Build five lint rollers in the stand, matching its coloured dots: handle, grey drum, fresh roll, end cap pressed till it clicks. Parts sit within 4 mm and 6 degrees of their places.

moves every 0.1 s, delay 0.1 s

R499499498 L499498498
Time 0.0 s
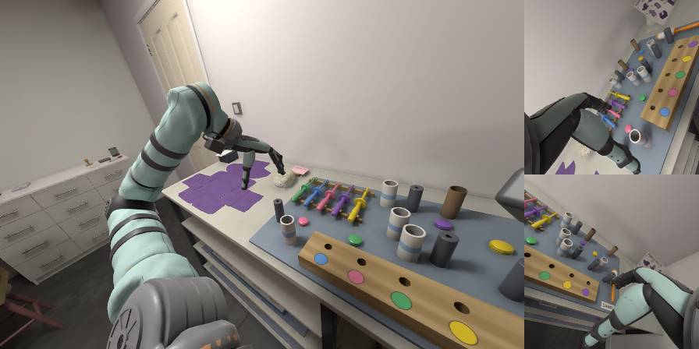C527 R554544260498600498590503544081t513490603i518589604m503590605e578499191 L491547341500600500412500453080t513510603i518411604m503410605e413548330 E563522

B500504499
B500514498
R499498501 L499499501 B500527496
B499540495
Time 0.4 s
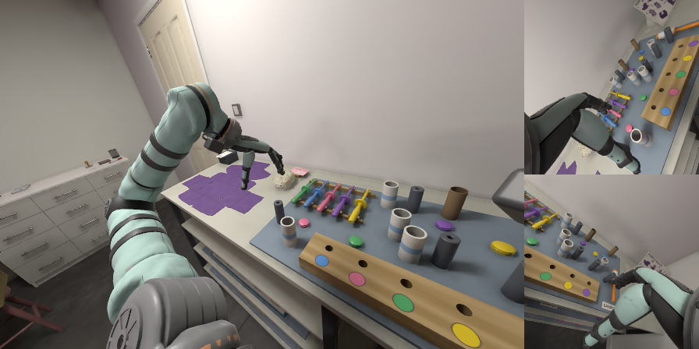C526 R553545261498600498590503544081t513490603i518589604m503590605e578499192 L491546341500600501412500453080t513510603i518411604m503410605e412548331 E563522

B499550493
B499556492
B500560491
B500560491
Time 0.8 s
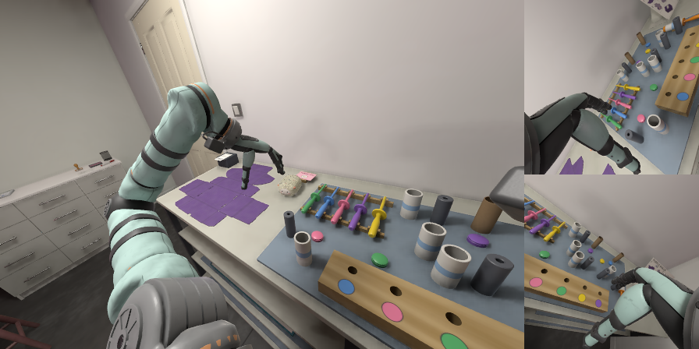C527 R554544260498600497590503544081t513490603i518589604m503590605e580499188 L491547341500600500412500453080t513510603i518411604m503410605e414548327 E563522

B499556492
B499550493
B500542494
B500530496
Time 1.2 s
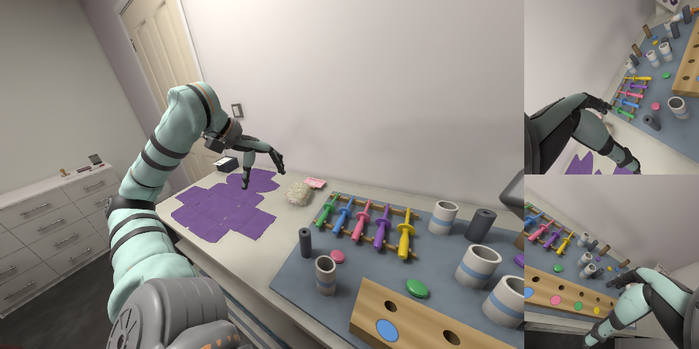C527 R554544260498600497590503544081t513490603i518589604m503590605e580499187 L492547340500600500412500453080t513510603i518411604m503410605e415548327 E563522

B499517498
hold
hold
hold
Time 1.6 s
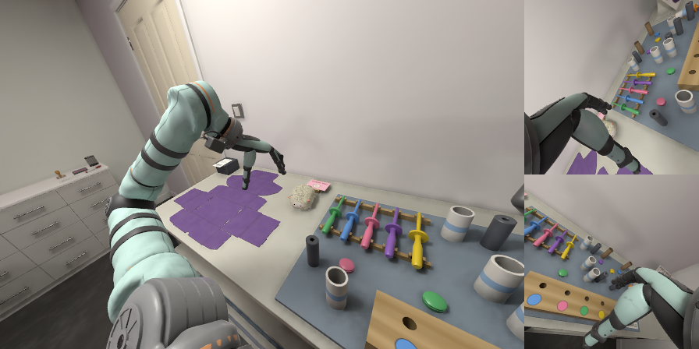C527 R554544259498600497590503544081t513490603i518589604m503590605e579499189 L492547340500600500412500453080t513510603i518411604m503410605e414547330 E563522

hold
hold
hold
hold
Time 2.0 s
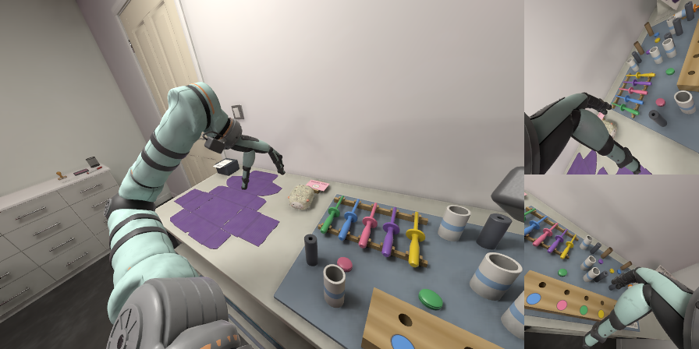C527 R554544260498600497590503544081t513490603i518589604m503590605e578499191 L491547341500600500412500453080t513510603i518411604m503410605e413548330 E563522

hold
hold
E500492
E500476
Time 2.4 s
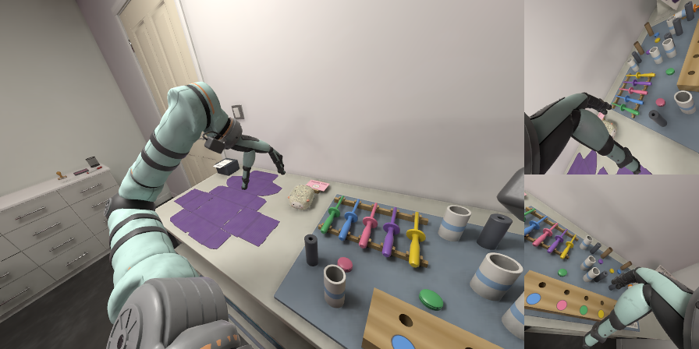C527 R554544260498600498590503544081t513490603i518589604m503590605e578499191 L491547341500600500412500453080t513510603i518411604m503410605e413548331 E563522

E500455
E500432
E500410
E500389
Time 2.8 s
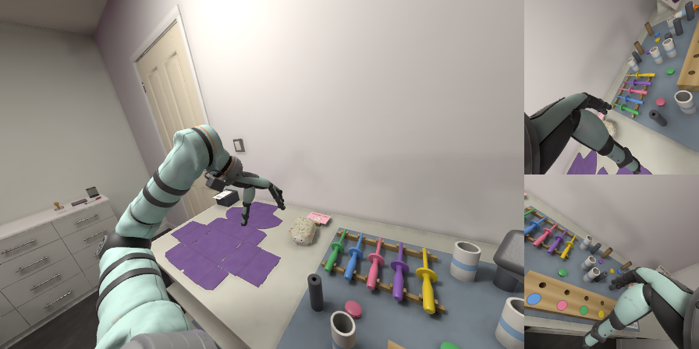C515 R553549259498600498590503544081t513490603i518589604m503590605e578503190 L490552340500600500412500453080t513510603i518411604m503410605e412553329 E563510

E500370
E467386
E411428
E362467
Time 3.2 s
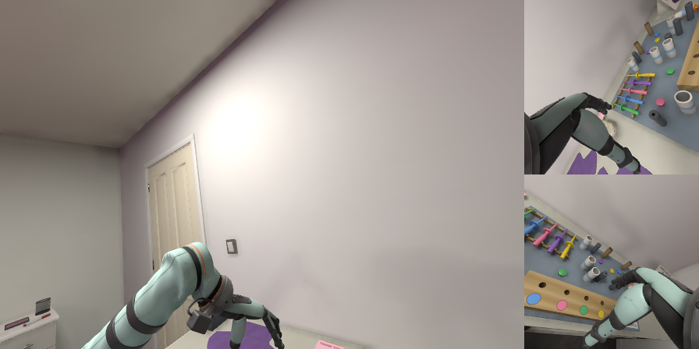C487 R548561265498600497586503550081t513490603i518589604m503590605e578515197 L480563340500600500415500447080t513510603i518411604m503410605e403564324 E559481

E333489
E323497
E339517
E396571
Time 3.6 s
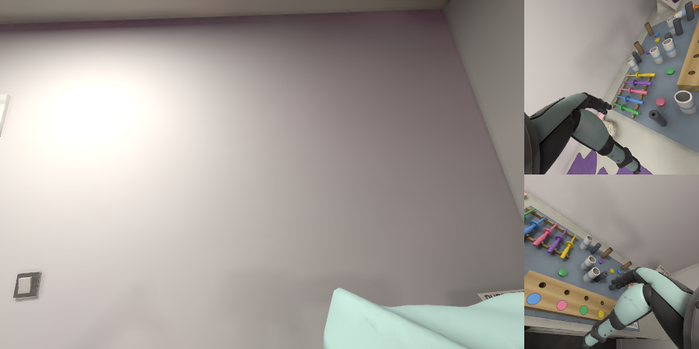C488 R513560288500600497533503594081t513490603i518589604m503590605e580515256 L412563302500600500471500404080t513510603i518411604m503410605e364564239 E518477

E448616
E482639
E495637
E499624
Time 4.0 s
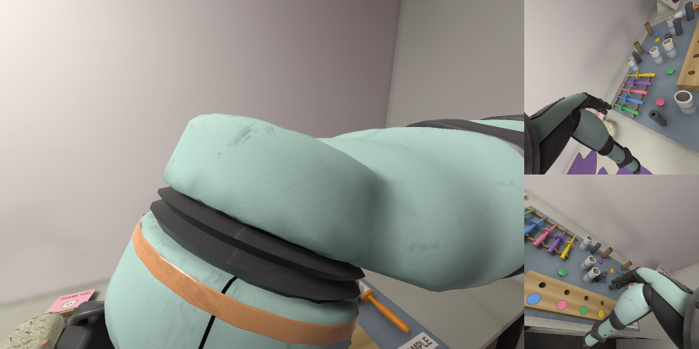C515 R498549289501600497508503600081t513490603i518589604m503590605e570503275 L397551275500600500496500400080t513510603i518411604m503410605e366553202 E503504

E500606
E500584
E500561
E500537
